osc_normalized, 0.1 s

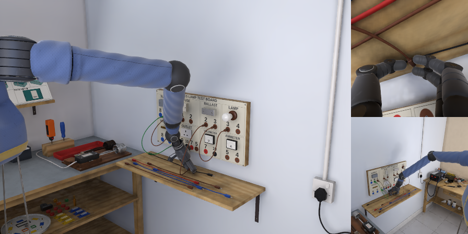R 959 -544 830, 48 -23 -85, 72 66 22, 12, tips 0 -18 159, 15 17 161, -15 17 160. Base. Camera -832 -1059 1577, 92 31 -24, 32 -95 -1

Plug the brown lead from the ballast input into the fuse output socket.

[-0.002, 0.001, -0.005, 0.000, 0.000, 0.000, 0.83, 0.000, 0.000, 0.000, 0.000, 0.000, 0.000, 0.000, 0.000, 0.000, 0.000, 0.000, 0.000]
